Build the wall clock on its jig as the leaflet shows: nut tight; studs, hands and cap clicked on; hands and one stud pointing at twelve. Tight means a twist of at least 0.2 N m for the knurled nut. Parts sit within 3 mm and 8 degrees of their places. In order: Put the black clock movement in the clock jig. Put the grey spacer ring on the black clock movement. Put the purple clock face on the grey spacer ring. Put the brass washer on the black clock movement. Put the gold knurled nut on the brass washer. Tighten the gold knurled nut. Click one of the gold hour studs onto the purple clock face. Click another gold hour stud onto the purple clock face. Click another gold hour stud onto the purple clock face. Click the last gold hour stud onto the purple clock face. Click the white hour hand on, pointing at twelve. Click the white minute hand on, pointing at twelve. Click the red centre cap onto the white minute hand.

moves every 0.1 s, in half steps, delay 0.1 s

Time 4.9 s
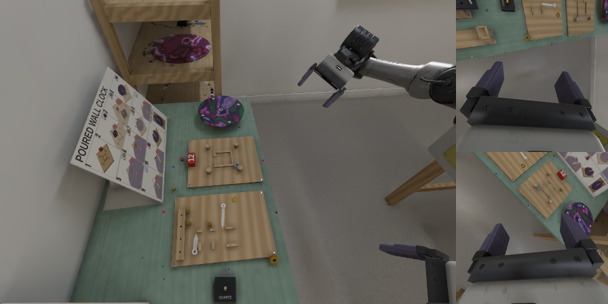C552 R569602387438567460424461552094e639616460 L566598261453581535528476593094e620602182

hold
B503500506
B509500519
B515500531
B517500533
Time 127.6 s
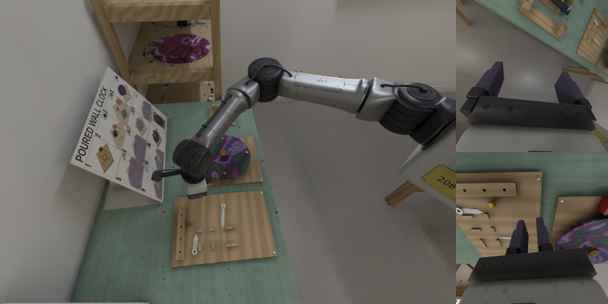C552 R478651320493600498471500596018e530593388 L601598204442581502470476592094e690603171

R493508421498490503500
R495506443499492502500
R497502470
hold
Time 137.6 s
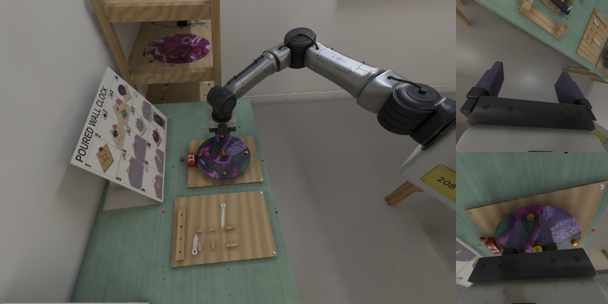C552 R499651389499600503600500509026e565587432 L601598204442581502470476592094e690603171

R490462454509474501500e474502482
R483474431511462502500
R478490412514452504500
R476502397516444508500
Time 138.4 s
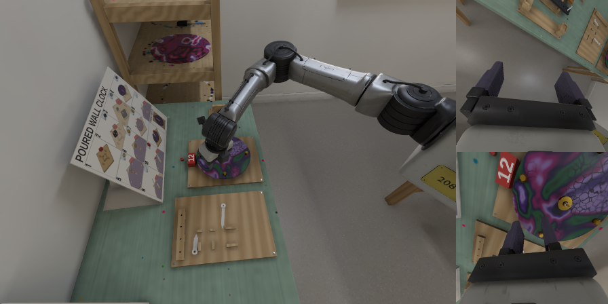C552 R490646351481597517567501574034e542590411 L601598204442581502470476592094e690603171

R473508386511438516500
R473508386509440517500
R473508386506440517500
R471508385503438518500
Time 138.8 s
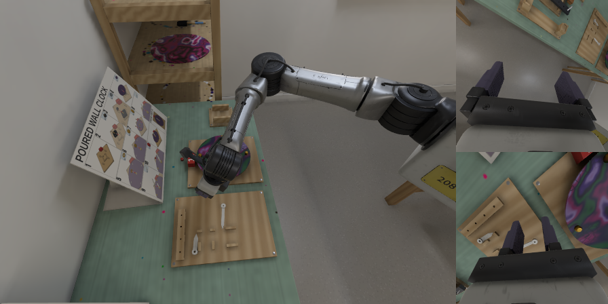C552 R484648325462592510526500596034e533592395 L601598204442581502470476592094e690603171

R472508383500438519500
R473508386500440519500
R476506392499442518500e479504438
R480506402495448516500
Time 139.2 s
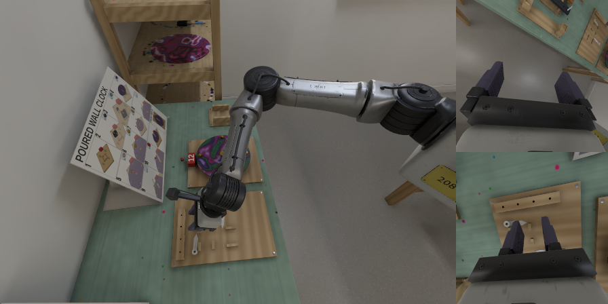C552 R478650300450586490480500598034e527593380 L601598204442581502470476592094e690603171

R484504422495460513500
R489504444497470510500
R493502473497484505500
R497500493
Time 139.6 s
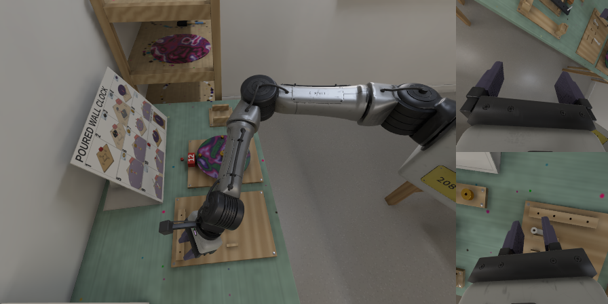C552 R476650287448582476458500591034e526595373 L601598204442581502470476592094e690603171

hold
hold
R499512502501502498500
R499526502501506498500
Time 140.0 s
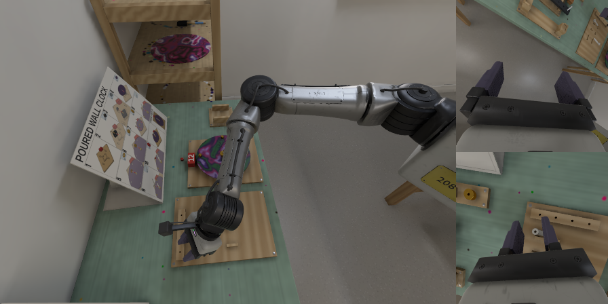C552 R476651287448582476459500591034e526595373 L601598204442581502470476592094e690603171

R501538503500506500500
R501540503500504500500
R501532503
R500520500
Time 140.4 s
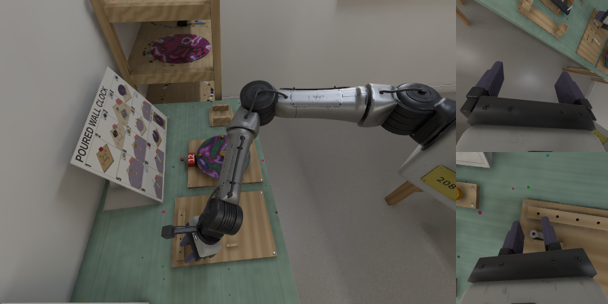C552 R476659287447582478462500592034e526598372 L601598204442581502470476592094e690603171

R500510500
hold
R500500500
R500500500500500500465
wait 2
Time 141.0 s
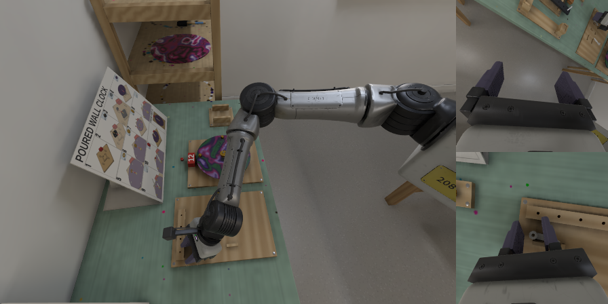C552 R476660287447582478462500592034e526599372 L601598204442581502470476592094e690603171

hold
hold
hold
hold
